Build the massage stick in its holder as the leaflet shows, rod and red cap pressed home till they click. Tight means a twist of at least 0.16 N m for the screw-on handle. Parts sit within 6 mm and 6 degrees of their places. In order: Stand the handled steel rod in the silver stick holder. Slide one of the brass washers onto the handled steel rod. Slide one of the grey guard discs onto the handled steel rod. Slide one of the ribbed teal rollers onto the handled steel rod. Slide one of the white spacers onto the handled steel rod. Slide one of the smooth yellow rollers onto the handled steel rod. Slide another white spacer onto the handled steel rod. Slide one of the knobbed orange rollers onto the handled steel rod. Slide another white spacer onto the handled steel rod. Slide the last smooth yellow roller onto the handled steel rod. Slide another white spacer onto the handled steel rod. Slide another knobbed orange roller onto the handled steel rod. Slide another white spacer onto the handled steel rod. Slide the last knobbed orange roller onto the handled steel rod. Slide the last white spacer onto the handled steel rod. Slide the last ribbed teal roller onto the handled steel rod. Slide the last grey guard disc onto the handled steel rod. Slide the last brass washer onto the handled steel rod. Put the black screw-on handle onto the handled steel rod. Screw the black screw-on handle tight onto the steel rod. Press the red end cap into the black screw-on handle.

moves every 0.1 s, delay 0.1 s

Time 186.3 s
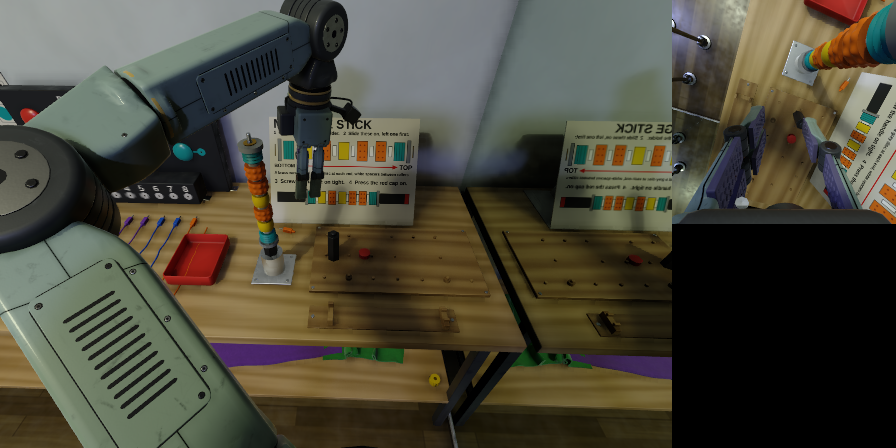C542 R485583372488599502464494593039e441538297 E511542

R505516508501473498500
R505516508501473499500
R506516508500474499500e504510511
R506516508500473498500e501517512
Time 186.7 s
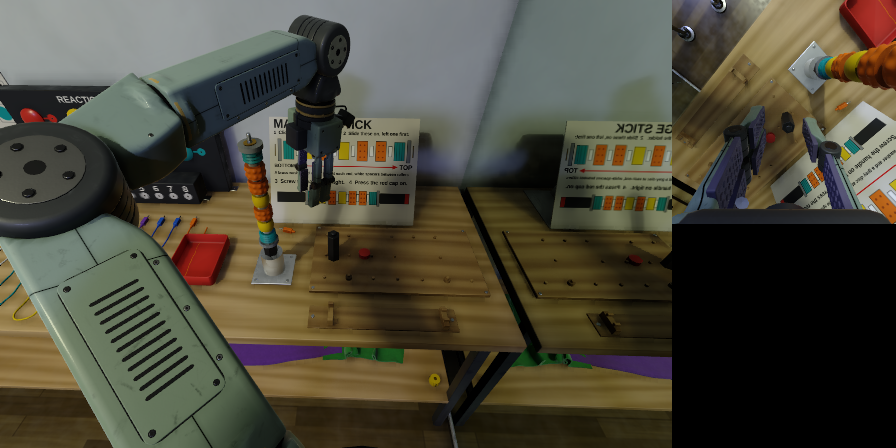C542 R487590376491600498430494571039e444539301 E511542

R505517508501473498500e501514510
R505516508501473499500
R505515508500473499500
R506516508501473499500
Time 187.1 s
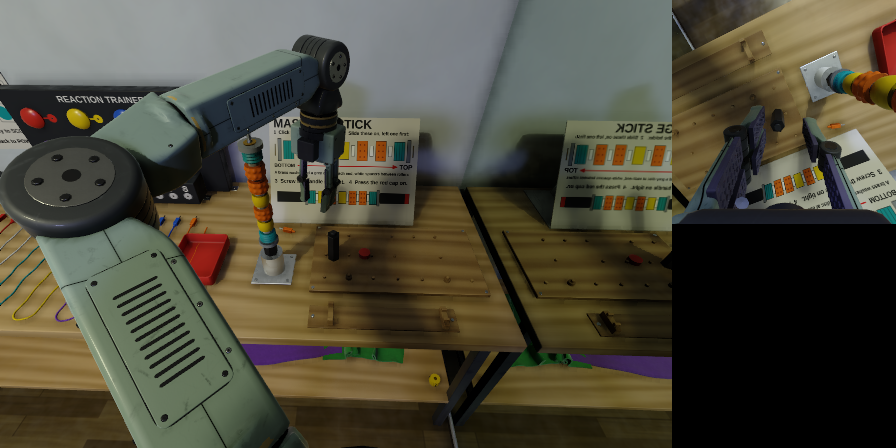C542 R489596379494600496408496538039e445544305 E511542

R505517508502473499500
R505516508502473500500
R506516508502472500500
R506516508502473500500
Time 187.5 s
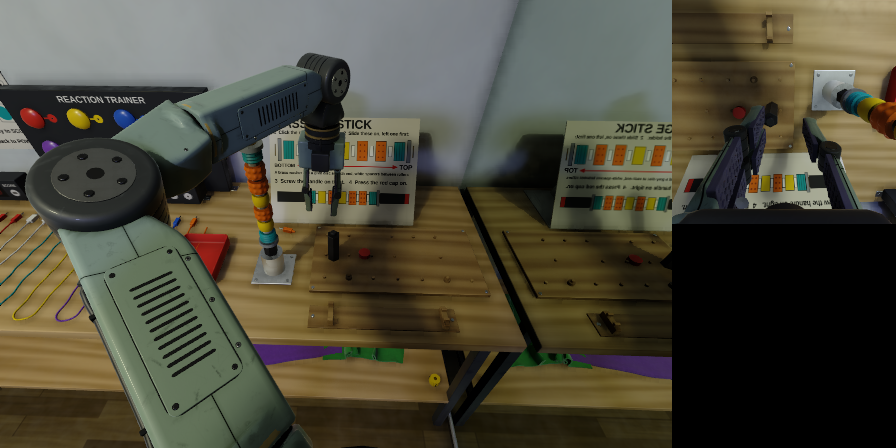C542 R491604383497600496400497498039e446546308 E511542

R505516508502473500500
R505516509502473500500
R505516509502473499500
R505516508502473499500
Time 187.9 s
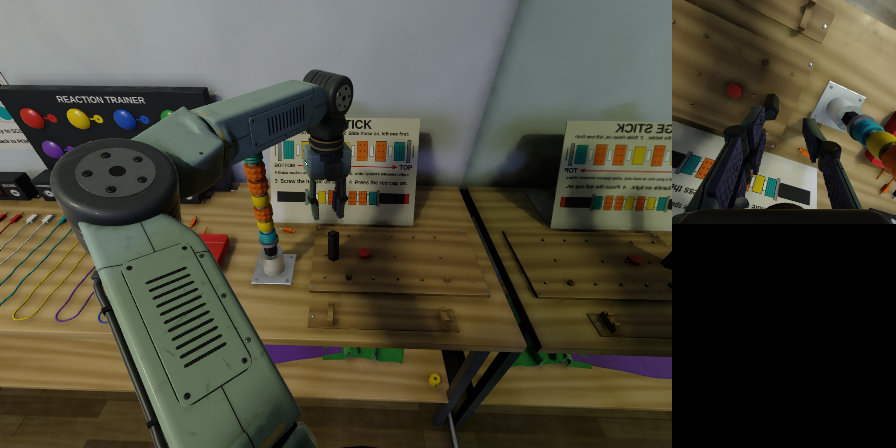C542 R494611387498600497409497458039e448547310 E511542

R505516508501472500500
R506517508502469500500
R505519508502469500500
R503521506502479500500
